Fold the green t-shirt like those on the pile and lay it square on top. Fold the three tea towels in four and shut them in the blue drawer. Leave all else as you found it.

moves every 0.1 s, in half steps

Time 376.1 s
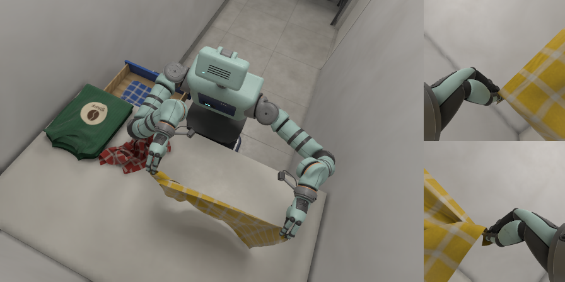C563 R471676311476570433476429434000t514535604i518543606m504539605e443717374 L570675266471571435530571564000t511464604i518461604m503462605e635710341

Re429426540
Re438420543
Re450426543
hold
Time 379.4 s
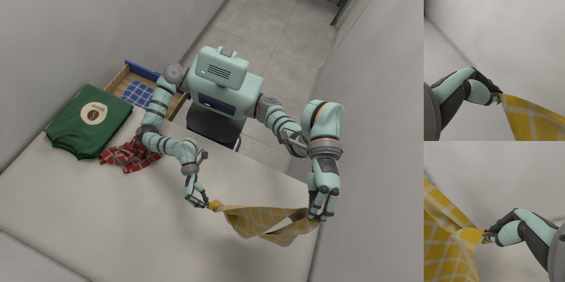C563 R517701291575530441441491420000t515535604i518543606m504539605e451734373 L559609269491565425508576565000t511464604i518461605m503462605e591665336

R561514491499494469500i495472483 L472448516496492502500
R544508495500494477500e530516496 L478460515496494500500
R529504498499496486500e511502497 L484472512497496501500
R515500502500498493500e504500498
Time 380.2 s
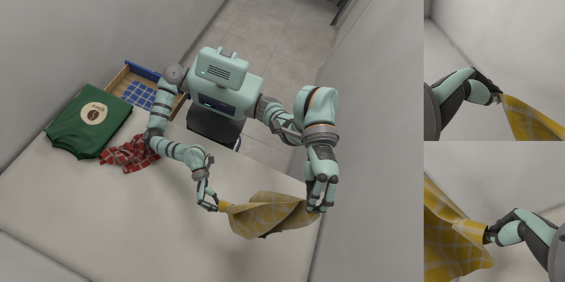C563 R527703289581517444443500418000t515535604i519543606m504539605e458738372 L555602271494564423505577563000t511464604i518461605m503462605e582657343

hold
hold
hold
hold
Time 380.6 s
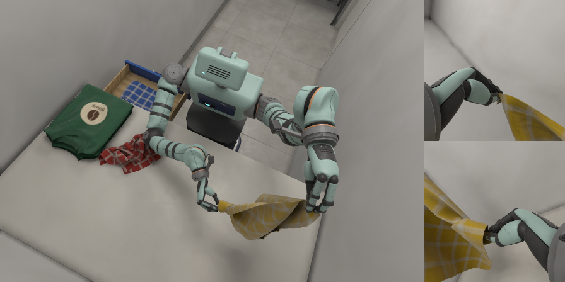C563 R526703289581517444443500418000t515535604i519543606m504539605e458738372 L555602271494564423505577563000t511464604i518461605m503462605e583657343

hold
hold
hold
hold
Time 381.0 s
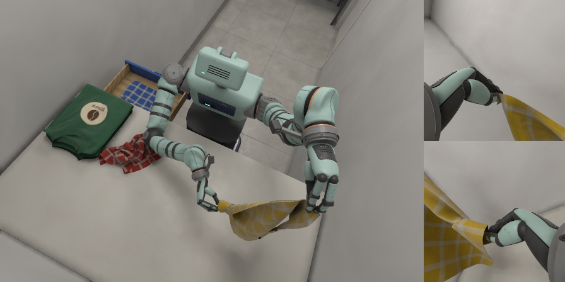C563 R526703289581517444443500418000t515535604i519543606m504539605e458738372 L555602271494564423505577563000t511464604i518461605m503462605e583657343

hold
Rt503534478i495473484m501489492
Rt501522488i497484491m500498496
Rt499498499i499505499m500513501
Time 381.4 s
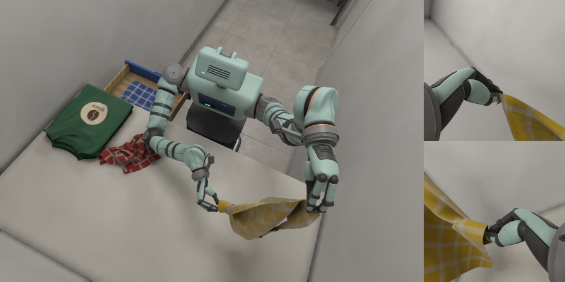C563 R526703289581517444443500418000t515536604i519544606m503540604e458738372 L555602271494564423505577563000t511464604i518461605m503462605e583657343

Rt498482501i500517500m500521501
Rt498478501i499520500m501519501
Ri499516500m500515500
Rt499492500i499506500m500507500
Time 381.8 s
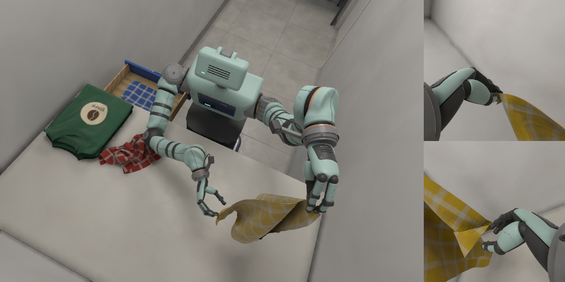C563 R526703289581517444443500418034t513516605i518564606m504562605e458738372 L555602271494564423505577563000t511464604i518461605m503462605e583657343

Rm500503500
Ri500499500
Rt500501500
hold
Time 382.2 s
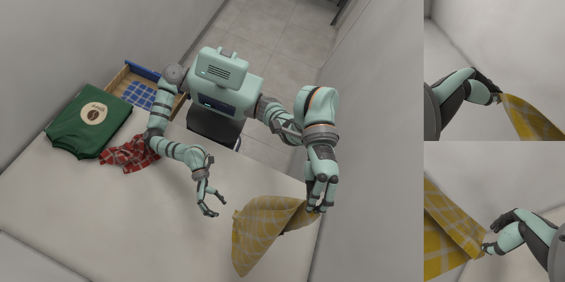C563 R526703289581517444443500418035t512516605i518563606m504563605e458738372 L555602271494564423505577563000t511464604i518461605m503462605e583657343

hold
hold
hold
hold
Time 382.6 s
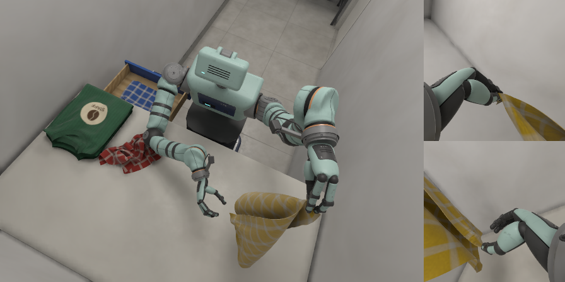C563 R526703289581517444443500418034t512516605i518563606m504563605e458738372 L555602271494564423505577563000t511464604i518461605m503462605e583657343

hold
hold
hold
hold
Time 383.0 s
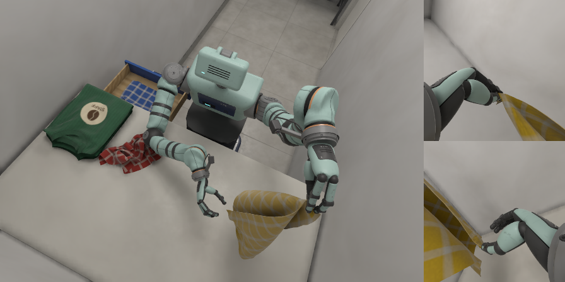C563 R526703289581517444443500418034t512516605i518563606m504563605e458738372 L555602271494564423505577563000t511464604i518461605m503462605e583657343

hold
hold
hold
hold
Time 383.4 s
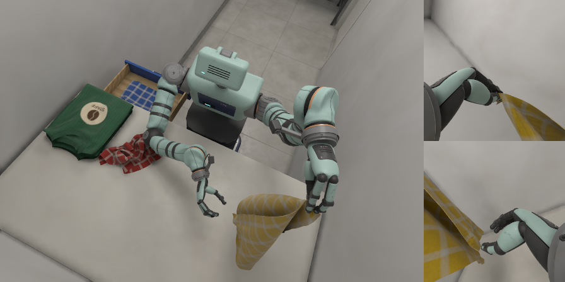C563 R526703289581517444443500418034t512516605i518563606m504563605e458738372 L555602271494564423505577563000t511464604i518461605m503462605e583657343

hold
hold
hold
hold
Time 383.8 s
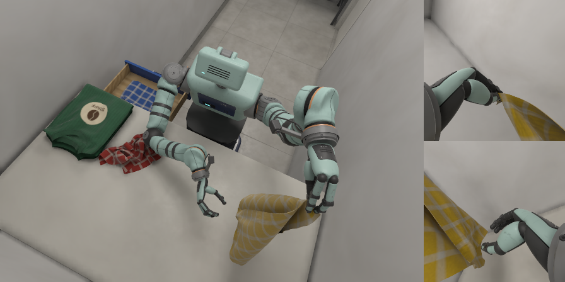C563 R526703289581517444443500418034t512516605i518563606m504563605e458738372 L555602271494564423505577563000t511464604i518461605m503462605e583657343

hold
hold
hold
hold
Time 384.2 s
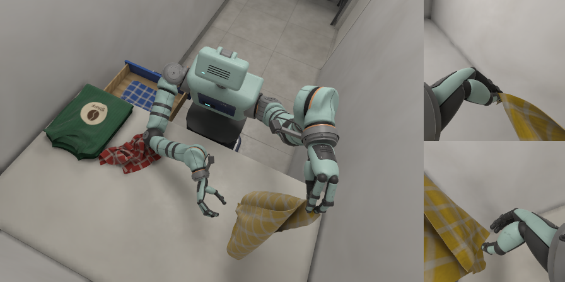C563 R526703289581517444443500418034t512516605i518563606m504563605e458738372 L555602271494564423505577563000t511464604i518461605m503462605e583657343

hold
hold
hold
hold
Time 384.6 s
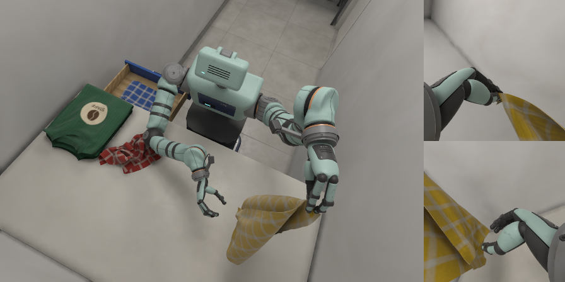C563 R526703289581517444443500418034t512516605i518563606m504563605e458738372 L555602271494564423505577563000t511464604i518461605m503462605e583657343

hold
hold
hold
hold
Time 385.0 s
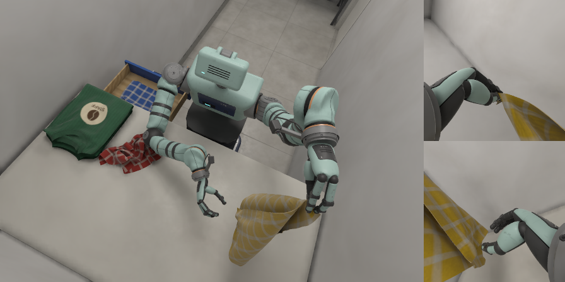C563 R526703289581517444443500418034t512516605i518563606m504563605e458738372 L555602271494564423505577563000t511464604i518461605m503462605e583657343

hold
hold
hold
hold
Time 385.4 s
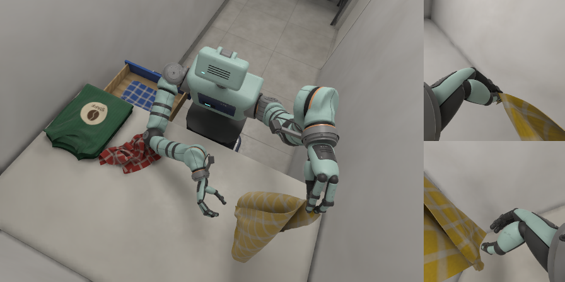C563 R526703289581517444443500418034t512516605i518563606m504563605e458738372 L555602271494564423505577563000t511464604i518461605m503462605e583657343

hold
hold
hold
hold
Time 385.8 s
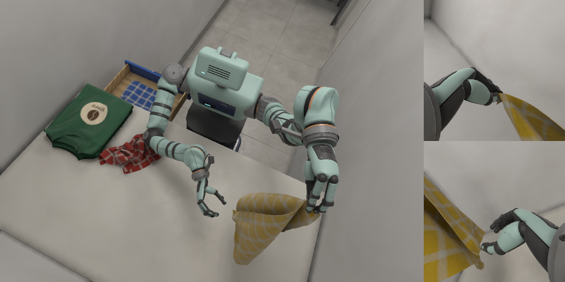C563 R526703289581517444443500418034t512516605i518563606m504563605e458738372 L555602271494564423505577563000t511464604i518461605m503462605e583657343

hold
hold
hold
hold
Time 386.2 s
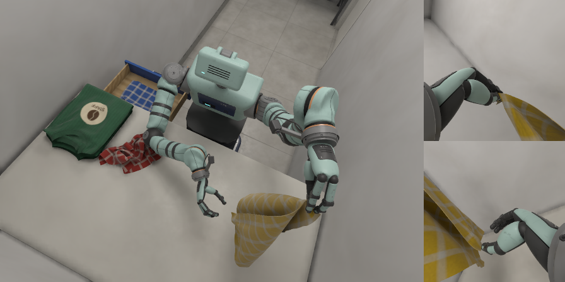C563 R526703289581517444443500418034t512516605i518563606m504563605e458738372 L555602271494564423505577563000t511464604i518461605m503462605e583657343

hold
hold
hold
hold
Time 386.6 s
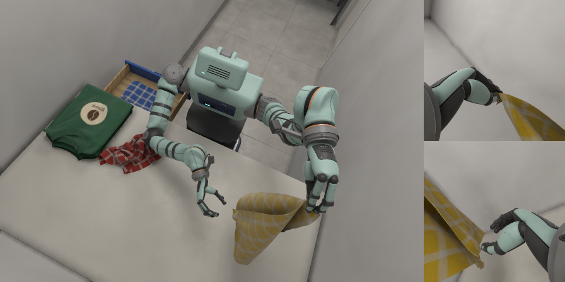C563 R526703289581517444443500418034t512516605i518563606m504563605e458738372 L555602271494564423505577563000t511464604i518461605m503462605e583657343

hold
hold
hold
hold
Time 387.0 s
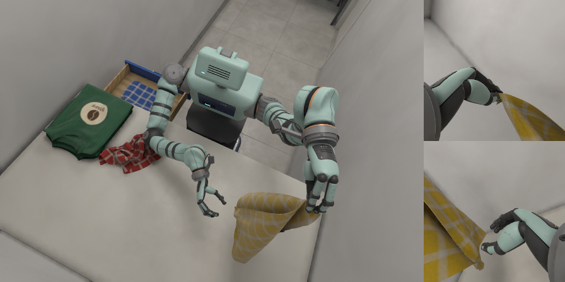C563 R526703289581517444443500418034t512516605i518563606m504563605e458738372 L555602271494564423505577563000t511464604i518461605m503462605e583657343

hold
hold
hold
hold
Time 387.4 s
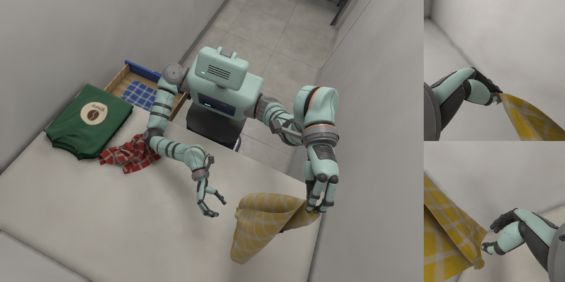C563 R526703289581517444443500418034t512516605i518563606m504563605e458738372 L555602271494564423505577563000t511464604i518461605m503462605e583657343

hold
hold
hold
hold
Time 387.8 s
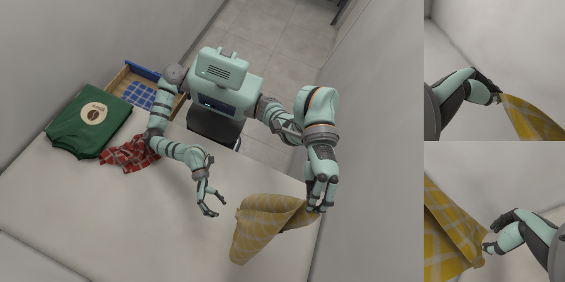C563 R526703289581517444443500418034t512516605i518563606m504563605e458738372 L555602271494564423505577563000t511464604i518461605m503462605e583657343

hold
R507496508501506503500
R515496511503514506500
R522494515504520509500
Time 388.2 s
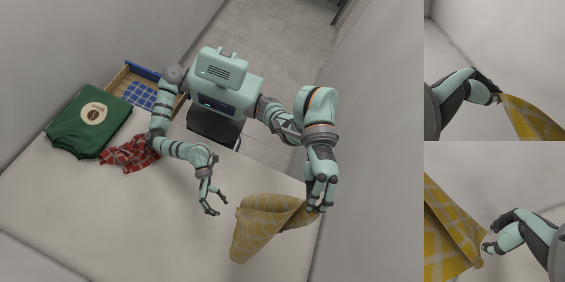C563 R528703290576521439438499422034t512516605i518563606m504563605e461738371 L555602271494564423505577563000t511464604i518461605m503462605e583657343

R527492518506522510500
R527492518505524512500
R527492518505526512500
R527492518506526513500e557482494
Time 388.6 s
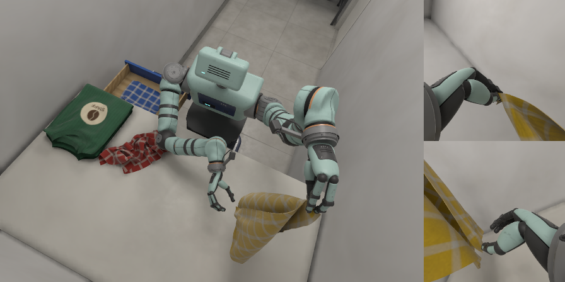C563 R534702293562530427424496435034t512516605i518563606m504563605e473736369 L555602271494564423505577563000t511464604i518461605m503462605e583657343

R527494518507524511500e548472493
R522494515504518509500e532474493
R515496511501512505500e519482495
R505496507501506503500e508490498
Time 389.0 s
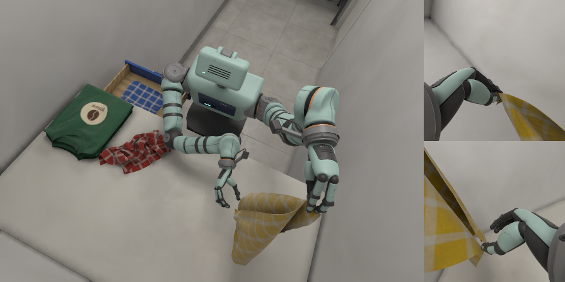C563 R538702295550535421417494444034t512516605i518563606m504563605e481732368 L555602271494564423505577563000t511464604i518461605m503462605e582657343

hold
hold
hold
hold
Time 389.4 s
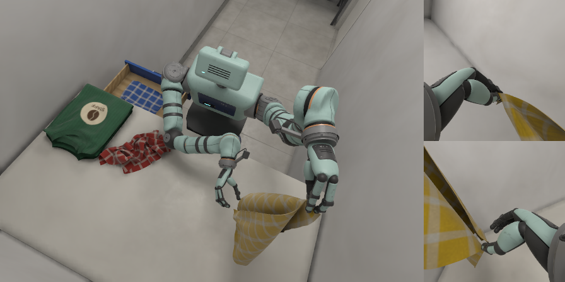C563 R538702295550536421417493444034t512516605i518563606m504563605e481731368 L555602271494564423505577563000t511464604i518461605m503462605e583657342

hold
hold
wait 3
R500500496
R504502489e491482495
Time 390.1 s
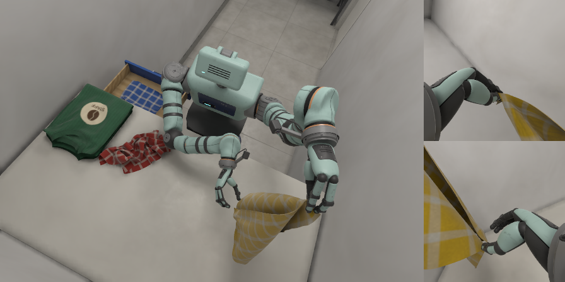C563 R538702294550536421417493444034t512516605i518563606m504563605e481731368 L555602271494564423505577563000t511464604i518461605m503462605e583657342

R506504482e489470491
R506506478e494474494
R509506477e502482497
R509506480e500478496
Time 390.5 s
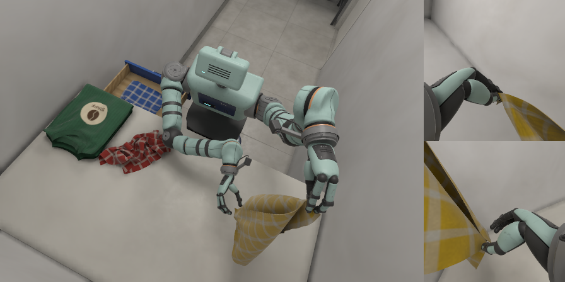C563 R540704289550536421417493445034t512516605i518563606m504563605e481726367 L555602271494564423505577563000t511464604i518461605m503462605e583657342

R506506485e500482496
R501502491
R499498497
hold
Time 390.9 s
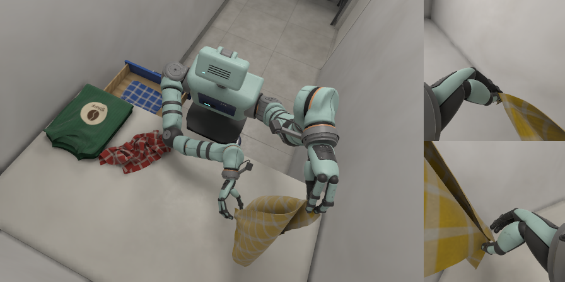C563 R541706286550536421417493444034t512516605i518563606m504563605e481723366 L555602271494564423505577563000t511464604i518461605m503462605e583657342

hold
hold
hold
hold
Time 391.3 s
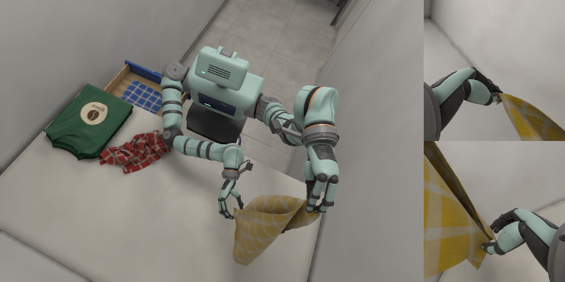C563 R541705286550536421417493444034t512516605i518563606m504563605e481723366 L555602271494564423505577563000t511464604i518461605m503462605e583657342

hold
hold
hold
hold
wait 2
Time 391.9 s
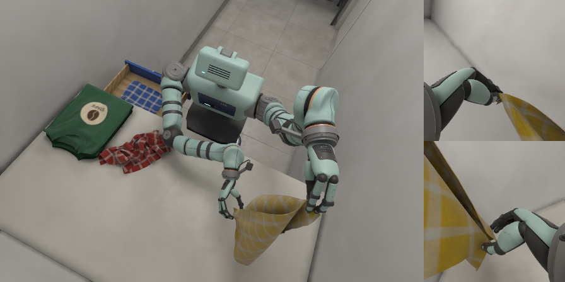C563 R541705286550536421417493444034t512516605i518563606m504563605e481723366 L555602271494564423505577563000t512464604i518461605m503462605e583657342

hold
hold
Rt500503500i500496500m500497500
Rt500505500i500494500m500495500
Rt500505500i500494500m500495500
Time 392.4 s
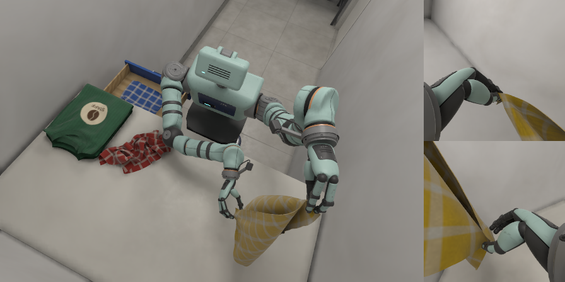C563 R541705286550536421417493444027t513519605i518559606m504560605e481723366 L555602271494564423505577563000t512464604i518461605m503462605e583657342

Rt500505500i500493500m500495500
Rt500505500i500493500m500495500
Rt500505500i500493500m500495500
Rt500504500i500493500m500494500
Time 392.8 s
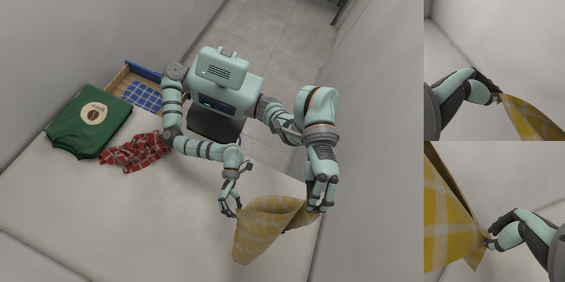C563 R541705286550536421417493444015t513525605i518551606m504554606e481723366 L555602271494564423505577563000t512464604i518461605m503462605e583657342

Rt500505500i500493500m500494500
Rt500505500i500493500m500494500
Rt500505500i500492499m500494500
Rt500505500i500492498m500494500
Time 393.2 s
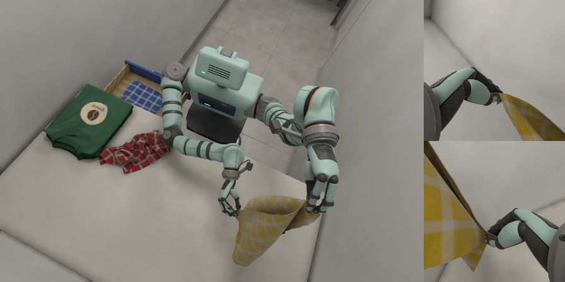C563 R541705286550536421417493444002t513530605i518543606m504546606e481723366 L555602271494564423505577563000t512464604i518461605m503462605e583657342

Rt500505500m500494500
Rt500506500m500494500
Rt500508499m500494499
Rt500509499
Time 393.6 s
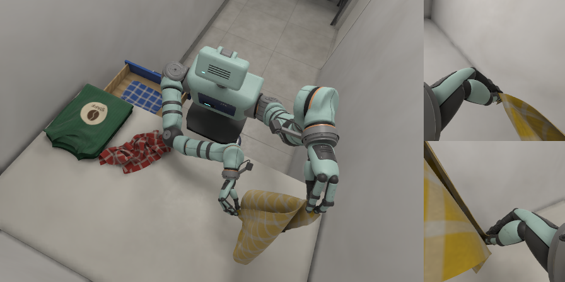C563 R541705286550536421417493444000t512531606i518541605m504541606e481723366 L555602271494564423505577563000t512464604i518461605m503462605e583657342

Rt502519493i498489495m500494496
Rt504532484i497480489m501489493
Rt507541474i496473483m502485490
hold
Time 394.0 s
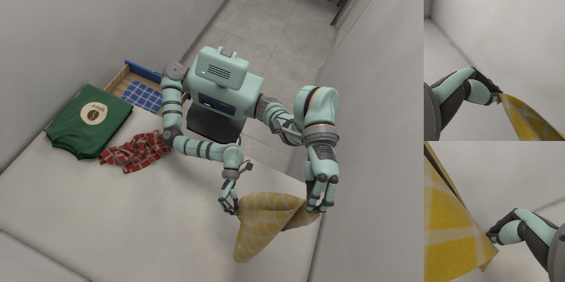C563 R541705286550536421417493444000t512535605i518540605m503540605e481723366 L555602271494564423505577563000t512464604i518461604m503462605e583657342

Rm502486492
Rm502487492
hold
Ri495475484
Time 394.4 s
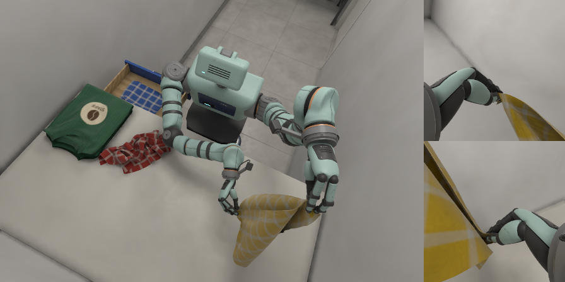C563 R541705286550536421417493444000t512535605i518540605m503540605e481723366 L555602271494564423505577563000t512464604i518461604m503462605e583657342

hold
hold
hold
hold
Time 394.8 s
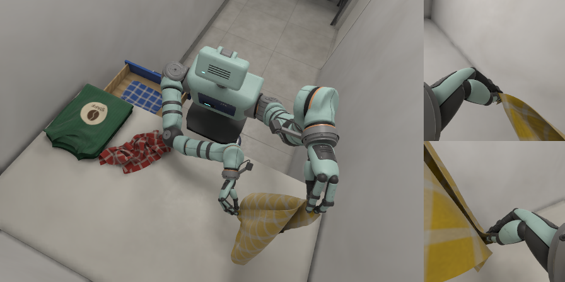C563 R541705286550536421417493444000t512535605i518540605m503540605e481723366 L555602271494564423505577563000t512464604i518461604m503462605e583657342

hold
hold
hold
hold
